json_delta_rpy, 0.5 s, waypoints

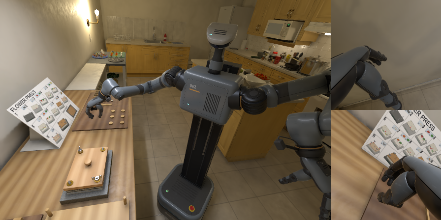R 415 -545 983, 1 0 -100, 70 -72 1, 27, tips 17 25 123, 26 69 124, 6 68 125, -13 40 66. L 379 443 1116, -1 0 -100, -50 -87 1, 96, tips 17 13 122, 29 -106 123, 6 -107 125, -18 -107 121. Camera 839 223 1548, -72 -45 -53, -57 82 8

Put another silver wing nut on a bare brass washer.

{"right": {"position": {"x": -152.5, "y": -120.4, "z": -18.9}, "rotation": {"roll": 0.1, "pitch": 0.2, "yaw": 5.6}, "thumb": {"thumb_x": -0.4, "thumb_y": -0.1, "thumb_z": 0.0}, "index": {"index_x": 0.2, "index_y": 0.3, "index_z": 0.0}, "middle": {"middle_x": 0.0, "middle_y": 0.2, "middle_z": -0.7}, "ring": {"ring_x": -0.2, "ring_y": 0.3, "ring_z": -0.2}}, "left": {"position": {"x": 0.4, "y": 0.1, "z": -0.3}}}
